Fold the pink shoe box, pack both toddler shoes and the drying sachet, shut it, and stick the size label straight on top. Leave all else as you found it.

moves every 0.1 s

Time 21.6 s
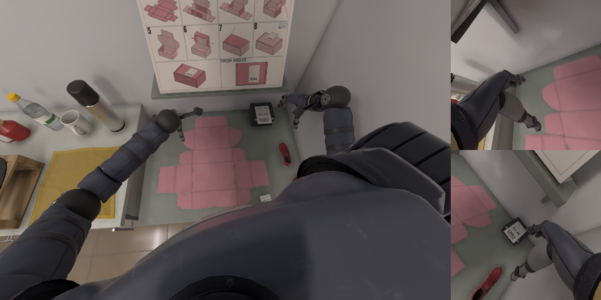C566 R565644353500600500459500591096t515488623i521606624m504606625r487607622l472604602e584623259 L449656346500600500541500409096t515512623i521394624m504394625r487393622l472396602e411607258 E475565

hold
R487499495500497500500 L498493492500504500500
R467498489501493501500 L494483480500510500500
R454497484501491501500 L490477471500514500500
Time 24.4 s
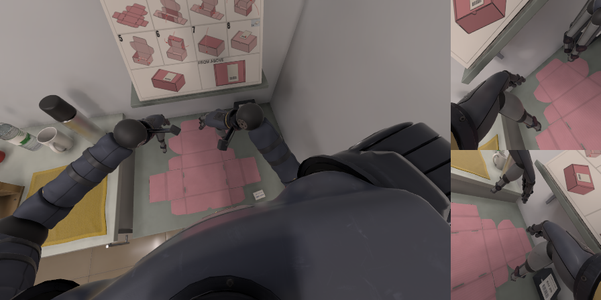C566 R490640328493600505417491555096t515488623i521606624m504606625r487607622l472604602e564629267 L444640327500600500508500400096t515512623i521394624m504394625r487393622l472396602e390600241 E475565

L501499500 B500500435
B500500430
B500500426
L501500500 B500500424
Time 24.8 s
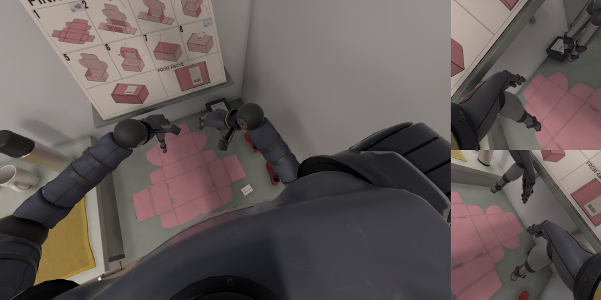C566 R490640328493600505417491555096t515488623i521606624m504606625r487607622l472604602e564629267 L444640327500600500508500400096t515512623i521394624m504394625r487393622l472396602e390600240 E475565

R501500500 B500500423
B500500424
B500500427
B500500432
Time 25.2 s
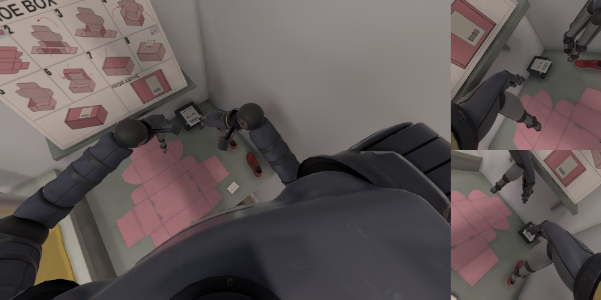C566 R490640328493600505417491555096t515488623i521606624m504606625r487607622l472604602e564629267 L444640327500600500508500400096t515512623i521394624m504394625r487393622l472396602e390600240 E475565

B500500438
B500500445
B500500454
R499499499 L499500499 B500500464
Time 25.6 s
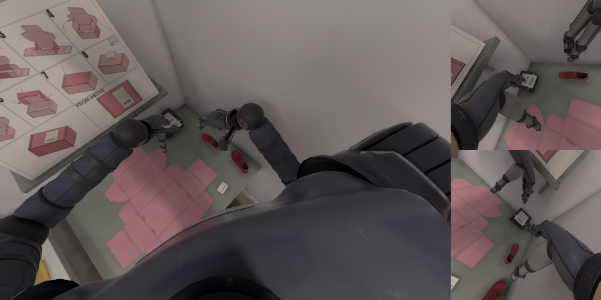C566 R490640328493600505417491555096t515488623i521606624m504606625r487607622l472604602e565629266 L444640327500600500508500400096t515512623i521394624m504394625r487393622l472396602e390600242 E475565

B500500475
B500500487
R498500500 L498500499 B497500494
B488500491
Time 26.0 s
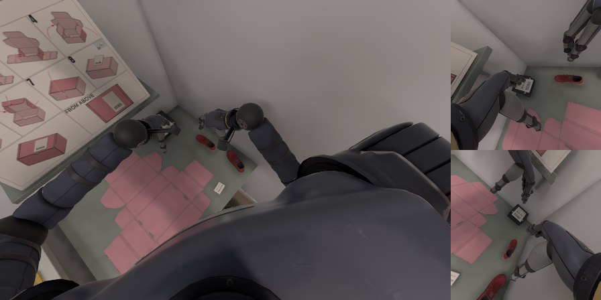C566 R490640328493600505417492555096t515488623i521606624m504606625r487607622l472604602e565629266 L444640327500600500508500400096t515512623i521394624m504394625r487393622l472396602e390600243 E475565

B475500481
R503498496 L503498497 B462501470
B452502461
B445502456
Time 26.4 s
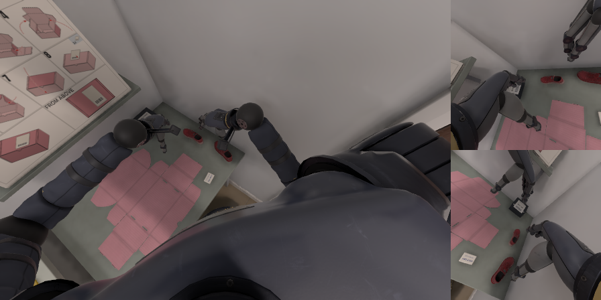C566 R489640328493600505417492555096t515488623i521606624m504606625r487607622l472604602e563629269 L444640327500600500507500400096t515512623i521394624m504394625r487393622l472396602e388600244 E476565

R502499498 L502498498 B441502454
B440502454
B444502456
B451502461
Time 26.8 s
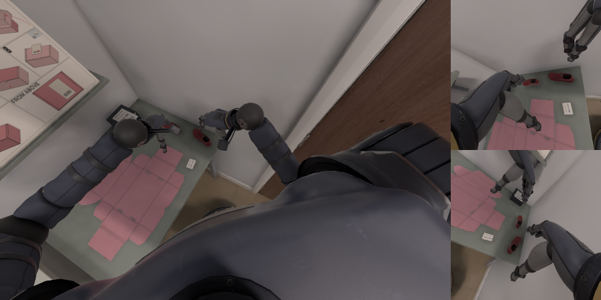C565 R490640329493600505417491555096t515488623i521606624m504606625r487607622l472604602e565629266 L444640327500600500508500400096t515512623i521394624m504394625r487393622l472396602e390601244 E475565

B461501469
B473501480
R497502503 L497502503 B487500490
R496502504 L495503503 B497500502
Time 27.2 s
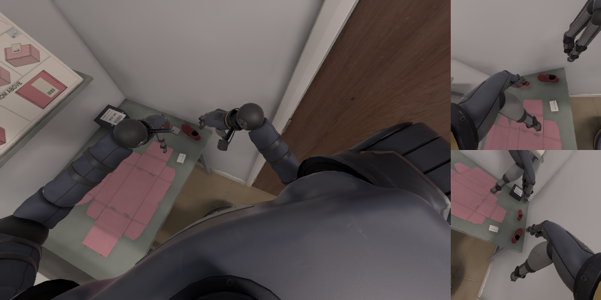C565 R489639329493600505417491555096t515488623i521606624m504606625r487607622l472604602e565629267 L443639327500600500508500400096t515512623i521394624m504394625r487393622l472396602e389601245 E475565

R496502504 B500500515
L498501502 B500500528
R499499498 L500499498 B501500540
B501500550
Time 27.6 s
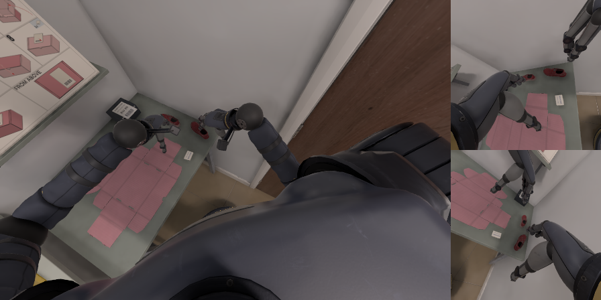C566 R489640328493600505417491555096t515488623i521606624m504606625r487607622l472604602e566629264 L443640327500600500508500400096t515512623i521394624m504394625r487393622l472396602e390600245 E475565

B500500559
L498500500 B500500566
B500500571
R499500500 B500500574
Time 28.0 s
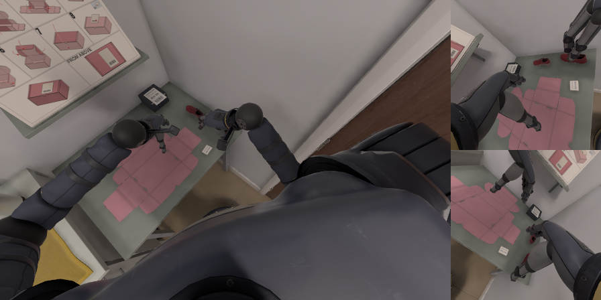C566 R489640328493600505417492555096t515488623i521606624m504606625r487607622l472604602e566629263 L443640327500600500507500400096t515512623i521394624m504394625r487393622l472396602e391600246 E475565

B500500575
B500500573
B500500569
B500500563
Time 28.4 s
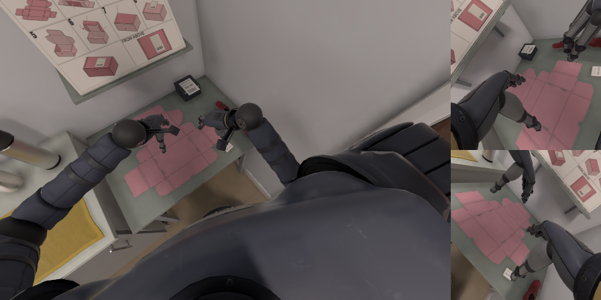C565 R489640328493600505417492555096t515488623i521606624m504606625r487607622l472604602e566629264 L443640327500600500507500400096t515512623i521394624m504394625r487393622l472396602e391600246 E475565

R501500500 B500500556
L501500500 B500500546
B500500535
B500500523
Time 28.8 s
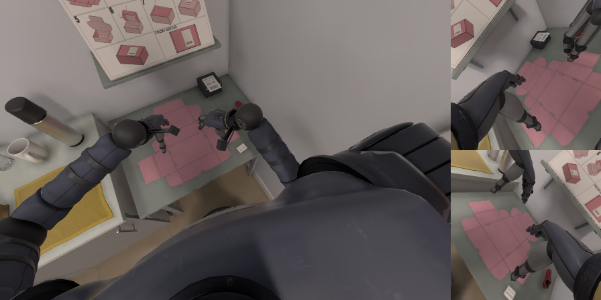C565 R489640328493600505417491555096t515488623i521606624m504606625r487607622l472604602e566629265 L443640327500600500508500400096t515512623i521394624m504394625r487393622l472396602e390600244 E476565

R502500500 L502500501 B500500510
R502500501
hold
hold
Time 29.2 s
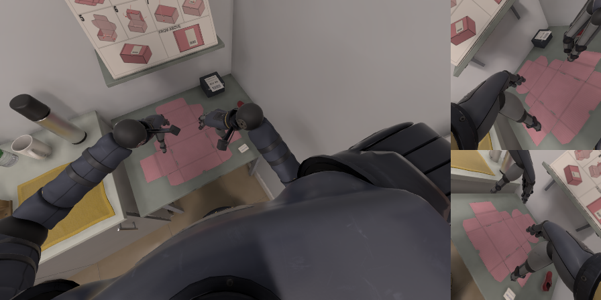C566 R489640328493600505417491555096t515488623i521606624m504606625r487607622l472604602e565629266 L443640327500600500508500400096t515512623i521394624m504394625r487393622l472396602e390600243 E475565

hold
hold
Le503504498
Le511515493
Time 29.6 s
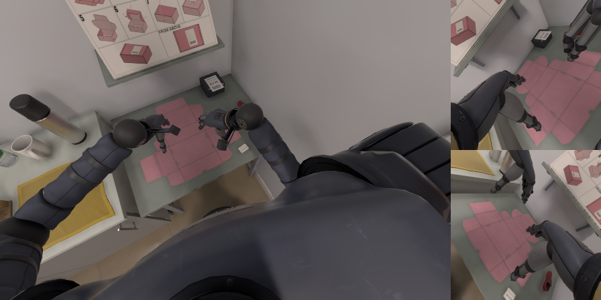C565 R489640328493600505417491555096t515488623i521606624m504606625r487607622l472604602e565629266 L443640327500600500507500400096t515512623i521394624m504394625r487393622l472396602e391601243 E475565

L501500500e520524490
Le524527489
Le526526489
Le529524490
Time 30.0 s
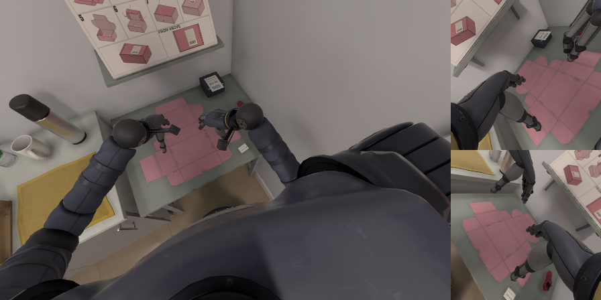C565 R489640328493600505417491555096t515488623i521606624m504606625r487607622l472604602e565629266 L443640327500600500507500400096t515512623i521394624m504394625r487393622l472396602e400612238 E475565

Le531523490
Le526517493
hold
hold
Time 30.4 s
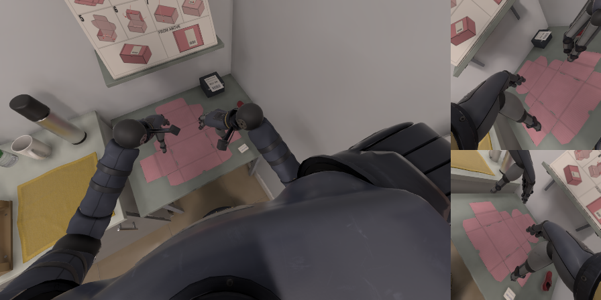C565 R489640328493600505417491555096t515488623i521606624m504606625r487607622l472604602e565629266 L443640327500600500508500400096t515512623i521394624m504394625r487393622l472396602e410619235 E475565

hold
L499501500
R500504500e500504500 L500504500e501505500
R500510500e500510500 L501509500e501511500
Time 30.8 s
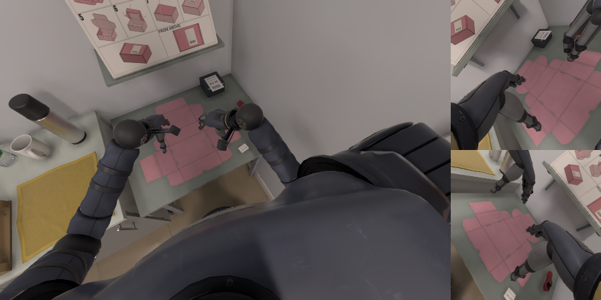C565 R489640328493600505417491555096t515488623i521606624m504606625r487607622l472604602e565628266 L443640327500600500507500400096t515512623i521394624m504394625r487393622l472396602e410618235 E475565

R501515500e500516500 L500515500e500516500
R500520500e500519499 L500520500e500519499
R500525500e501520498 L500525500e501521498
R500525500e501520498 L500525500e501521498
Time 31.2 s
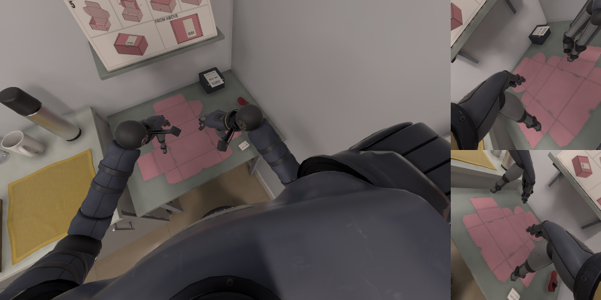C566 R489642328493600505417492555096t515488623i521606624m504606625r487607622l472604602e566628265 L443642327500600500508500400096t515512623i521394624m504394625r487393622l472396602e411618235 E475565

R500521500e501520500 L500521500e500520499
R500519500e500520500 L500519500e499520500
R500520500e500520500 L500520500e500520500
R500519500e500520500 L500519500e500520500
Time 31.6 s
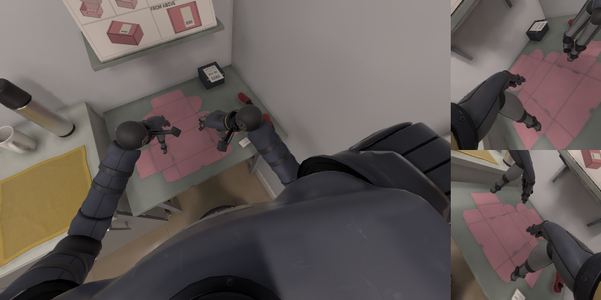C566 R489642328493600505417491555096t515488623i521606624m504606625r487607622l472604602e566628265 L443642327500600500508500400096t515512623i521394624m504394625r487393622l472396602e411618234 E475565

R500519499e500520500 L500519500e500520500
R500519500e500520500 L500519500e500520500
R500519500e500520501 L500519500e500520500
R500520500e500520500 L500520500e500520500
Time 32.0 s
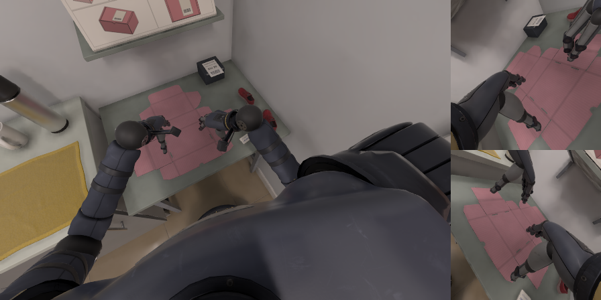C565 R489641328493600505417491555096t515488623i521606624m504606625r487607622l472604602e566628265 L443642327500600500508500400096t515512623i521394624m504394625r487393622l472396602e411618234 E475565

R500520500e500520500 L500520500e500520500
R500520500e500520500 L500520500e500520500
R500519500e500520501 L500519500e499520500
R500517500e499520501 L500517500e499519501
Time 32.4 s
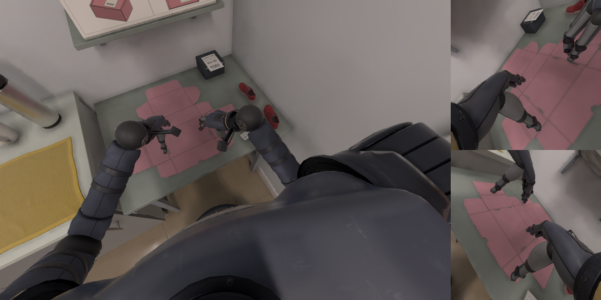C566 R489641328493600505417491555096t515488623i521606624m504606625r487607622l472604602e566628265 L443641327500600500508500400096t515512623i521394624m504394625r487393622l472396602e411618235 E475565

R500512500e498519503 L500512500e499518503
R500506500e499512502 L500506500e499511502
hold
hold
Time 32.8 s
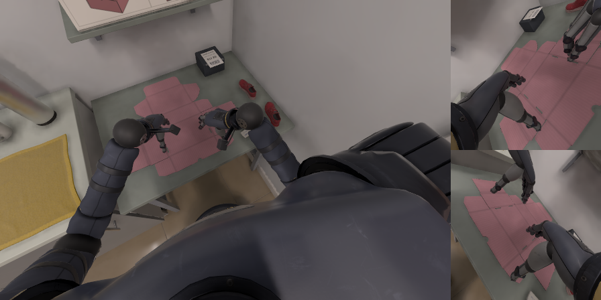C566 R489639328493600505417491555096t515488623i521606624m504606625r487607622l472604602e565629266 L443639327500600500508500400096t515512623i521394624m504394625r487393622l472396602e410619235 E475565

hold
hold
hold
E510495
E534483
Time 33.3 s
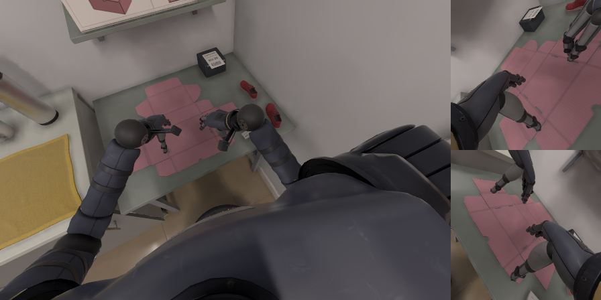C565 R491640328493600505418491557096t515488623i521606624m504606625r487607622l472604602e566629264 L446640328500600500505500400096t515512623i521394624m504394625r487393622l472396602e410619237 E477564

E562469
E578460
E572463
E547476
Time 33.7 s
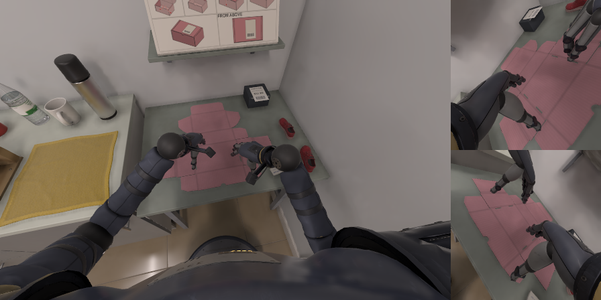C556 R521643324495600507439491579096t515488623i521606624m504606625r487607622l472604602e573632241 L477643337500600500475500403096t515512623i521394624m504394625r487393622l472396602e416622261 E494555

hold
hold
hold
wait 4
Li499500500m500508500r500503501
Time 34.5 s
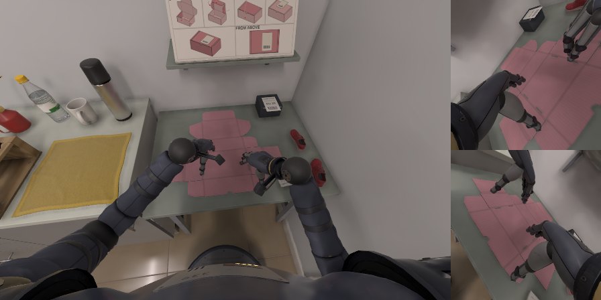C555 R525643323495600507443491582096t515488623i521606624m504606625r487607622l472604602e573633237 L482643338500600500471500404096t515512623i521394624m504394625r487393622l472396602e418623265 E497554

Li497500500m500530494r500525500l501510505
Li495500500m501552474r501555484l504540505
Li495500500m502550454r502558458l507562483
Lm502528458r502536448l506550456
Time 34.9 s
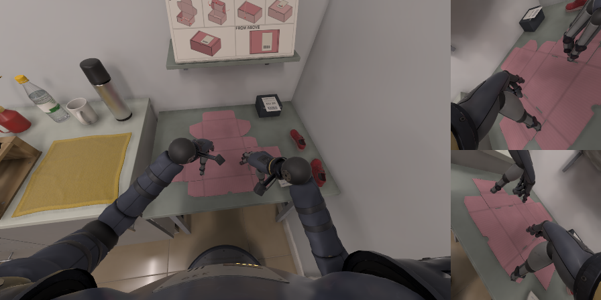C555 R525643323495600507443491582096t515488623i521606624m504606625r487607622l472604602e573633237 L482643338500600500471500404080t515512623i517395624m505440608r488438613l475425609e418623265 E497554

Lr501511463l503522457
Lr501501485l500501478
Lr500499497l500500494
Lr500500499l501500498
Lr500500499l501500498
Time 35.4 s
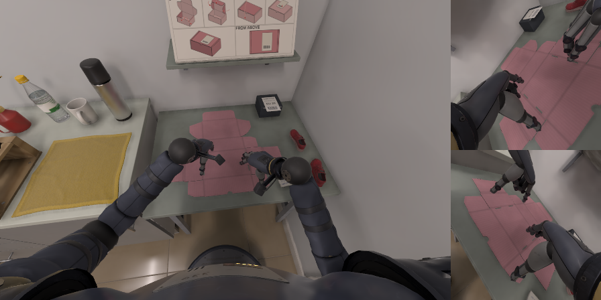C555 R525643323495600507443491582096t515488623i521606624m504606625r487607622l472604602e573633237 L482644338500600500471500404072t515512623i515395624m506456575r490460566l479462562e418623265 E497554

Rm500499500
Ri498500500m500485500r500492501l500499501 Ll500500498
Ri496500500m500453485r500462496l502480507
Ri495500500m501446465r502438471l505448498 Ll500500499
Rm502460454r502448450l507439471
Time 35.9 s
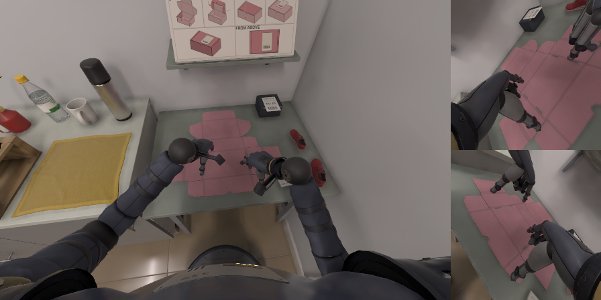C555 R525643323495600507443491582079t515488623i517606624m504560609r487564614l474578609e573633237 L482644338500600500471500404072t515512623i515395624m506456575r490460566l479462560e418623265 E497554

Ri498500500m502484466r503476452l505461452
Rl502488465
Rl500500484
Rm500500498l500501495
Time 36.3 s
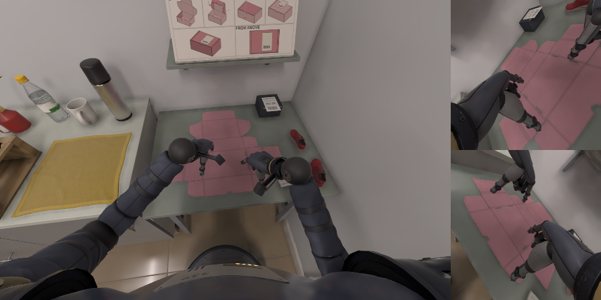C555 R525643323495600507443491582071t515488623i515605624m506544575r490540567l479538564e573633237 L482644338500600500471500404072t515512623i515395624m506456575r490460566l479462560e418623265 E497554

Rm500500499
hold
R494507494500504500500t500508502i500492502e502499491 L500501506500504500500t500492502i500510502
R484520482501512500500t500512502i500489502e497499474 L501503516500512500500t500488502
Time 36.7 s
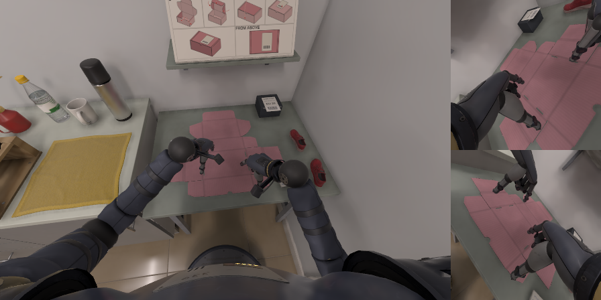C555 R523646321496600508447491585065t515492624i515600625m506544574r490540566l478539560e573633235 L482644340500600500466500406064t515508624i515401625m506456575r490460566l479462560e417622265 E497554

R479529477501515500500t500511501i500488501e496499467 L501505523500517500500t500493501i500508501
R480531481501513501500t500509498i500489494e500498475 L501505525500518499500t500497500i500504500
R487533491500509501500t500509493i500490490e502498486 L501505526500518499500t500498500
R494535500499504500500t500511487i501488483e500499494 L502505526500518500500t500499500i500502500
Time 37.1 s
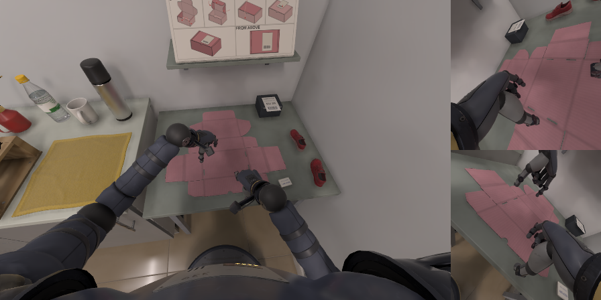C555 R516660315496600509463491592041t516507621i516584618m506544574r490540566l478539560e573632225 L483646351500600499441499419055t515501625i515407625m506456575r490460566l479462560e416617274 E497554

R498528503t501511484i500496492 L502508524501517500500t500490501i500510501m500500498r500500498l500499498
R500513502t500505491i500497493 L501512521501515499500t500499500i500502500m500500499r500499500l500499499
Rt499502498i499500500 L500520514500511499500t500493500i500507500m500500498r500500499l500499499
Rt499505500i500494498m500500498r500501498l501500498 L500531507500506500500t500503499i500494499m500500501r500500501l500500501
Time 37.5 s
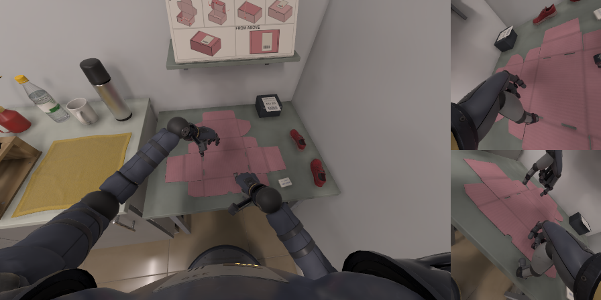C555 R516666315497600508463491592031t515515610i515579610m506544574r490540566l478539560e573632224 L483654359500600499426500432045t515495625i515414626m506456573r490460565l478460559e418613281 E497554

Rt500502499i500498500m500499500r500500499l501500499 L500535503
Rt501506498i501495498m500500498r500500498l500500498 L500531500
Rt501510496i501491496m500500497r500500497l500500497 L500525499
Rt500498499i500503499m500500501r500500501l500500501 L500520500
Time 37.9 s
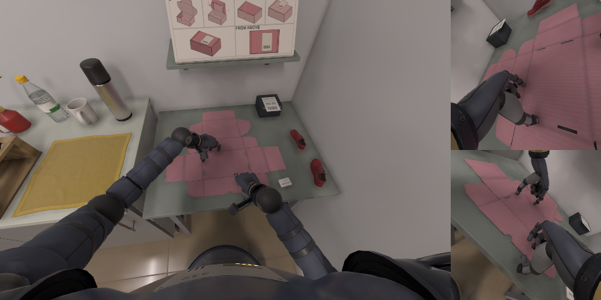C555 R516665316497600508463491592018t516524607i517570606m506544571r490540563l479539557e572632224 L484665360501600500426501433053t516501624i515409625m506456574r490460566l478461560e420615279 E497554

Ri499506500 L499516499
Rl500500502
Rt500497500 Li500497500
L497517499i500496500
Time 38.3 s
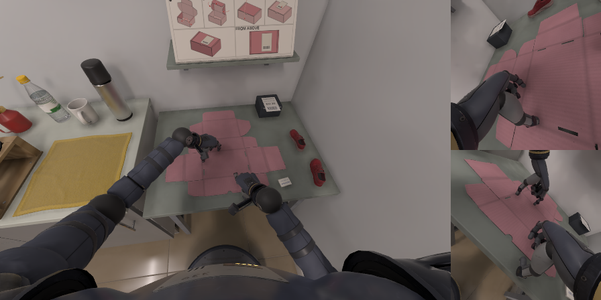C554 R516665316497600509463491592029t516516607i516578607m506543574r490540566l479539559e572632225 L484665361501600501426501433054t515502624i515410625m506456574r490460566l478461560e421615280 E497554

Lt500497501i500495500
R500501502 Lt499496501i500494500
Lt499496501i500494500
Li500493499
R499502505 Lt499495500i500492499
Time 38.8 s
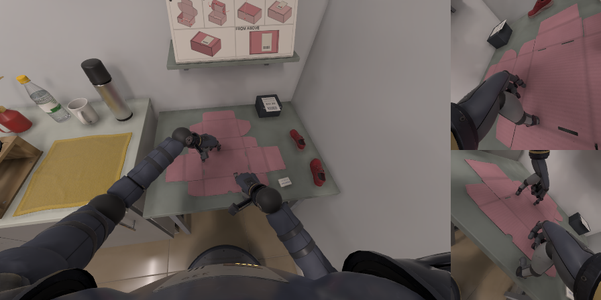C554 R516666316497600509463491592029t516516607i516578607m506543574r490540566l479539559e573632225 L484665361501600501426501433053t515501624i515410626m506456574r490460566l478461560e421615281 E497554

Lt500495501i500499500
Lt500491501i500505500m500500497r500500498l501500498
R500501503 Lr500500497
L497517498t500491501m500500497r500500497l501500497
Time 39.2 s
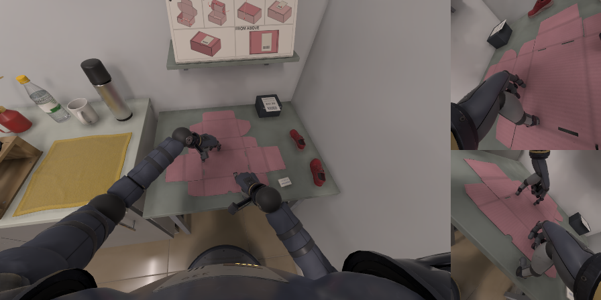C554 R516666316497600509463491592029t516516607i516578607m506543574r490540566l479539559e572632226 L484665361501600501426501433054t515502624i515410626m506456572r490460564l479461558e421615281 E497554

R500501503 Lt500492501i500502501m500500497r500500497
R497503504e500501505 L497519498t500494500i500501500m500500497r500500497l500500498
R492507506499500500500e502501512 L497522498i500499500r500499498l500499498
R488510508498500499500e500501515 L497525498t500495501r500499500l500499499
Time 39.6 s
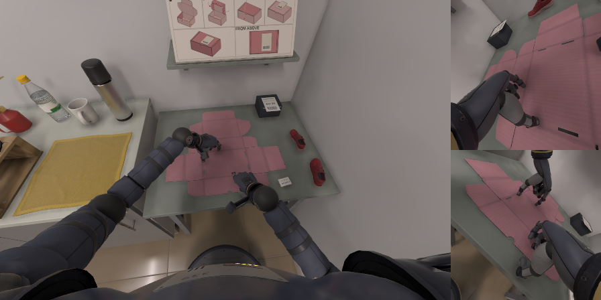C554 R514667317497600508463491592029t516516607i516578607m506543574r490540566l479539559e573632228 L484665362501600501426502433054t515503624i515411625m506456569r490460561l479460555e421615281 E497554

R488512509e494502512 Lm500500501l500500501
R489510510e493503509 L496525498498501501500i500497500m500500502r500500502
R494506510499500500500e499502510 Lt500494501m500500503r500500502l500501502
R498504510e503500510 Lt500494501r500500502
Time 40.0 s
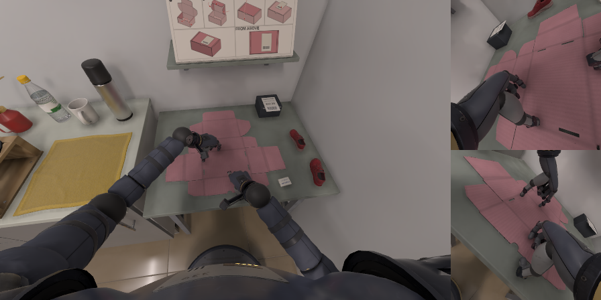C554 R510670321498600507463493592029t516516607i516578607m506543574r490540566l479539559e571633234 L484665362501600501425502434055t516504624i515412626m506456571r490459563l478461557e422615282 E497554

R500504509e502500507
R500504509e500500505 Lt499495501m500500501r500500501l501500501
R500504508e500500504
R500504508 Lm500500501r500500501
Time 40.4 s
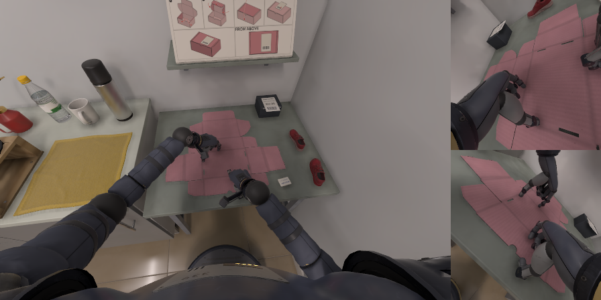C554 R510670322498600506463493593031t517514607i516578607m506543574r490540566l479539559e571633237 L484665362501600502425501434054t515503624i514412625m506456572r490459564l479461558e422615282 E497554

R499504508t499502499 Li501496500
R499503509t499503499
R499502509501500501500
R499500509502500501500
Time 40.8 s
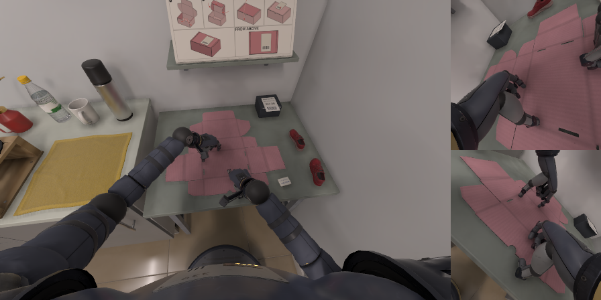C554 R510670323497600507463493593032t517513608i516578607m506543574r490540566l479539559e571633237 L484665363501600502425501434054t515503624i514411625m506456573r490459564l479461558e421615282 E497554

R499499510503500501500t498505498
R499497510503500501500
R499495510503500501500t498507497
R499494510503500501500
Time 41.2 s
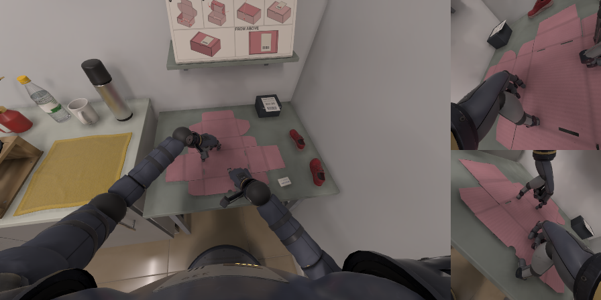C554 R510668323496599511463489592032t516513609i516578607m506543574r490540566l479539559e571633236 L484665363500600501426501433054t515503624i514411625m506456573r490459564l479461558e421615282 E497554

R498493511502500502500t498508496
R497493511502500502500
Rt498507495
Rt501498500 Li501499500
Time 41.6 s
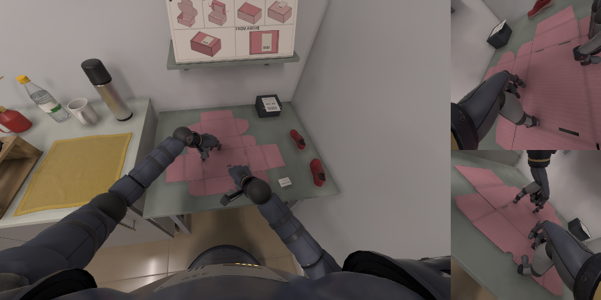C554 R510665325494599513463486592024t514521605i516578607m506543574r490540566l479539559e572633236 L485665362500600501425501433056t515504624i515410625m506456573r490459564l479461558e422615281 E497554

Rt501495502
hold
R500502503
R500503502499500499500
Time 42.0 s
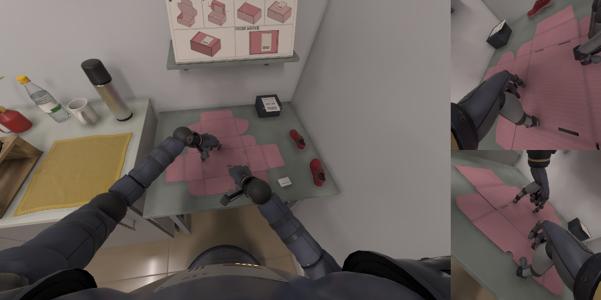C554 R510666325495599513463486592029t515516607i516578607m506543574r490540566l479539559e572633236 L484665362500600501425501433056t515504624i514409625m506456573r490459564l479461558e422615282 E497554

R503507497496498498500
R505512491493497497500
R504514495495498498500 Li501498500
R501513501
